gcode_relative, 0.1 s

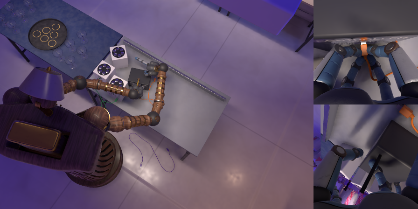R 769 -387 921, 28 50 -82, -93 36 -10, 25, tips 0 -22 179, 146 0 157, 2 23 179, -146 0 157. L 598 -345 826, 52 2 -85, 59 -73 35, 12, tips 0 16 176, 16 -9 175, -2 -16 176, -14 0 175. Base. Camera -276 -612 2877, 35 3 -93, 22 -97 5

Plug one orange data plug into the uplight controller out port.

T1 G91 G1 X0.0 Y0.0 Z0.0 A0.0 B0.0 C0.0 S38.7
T2 G91 G1 X-2.2 Y0.3 Z0.0 A0.0 B0.0 C0.0 S0.5
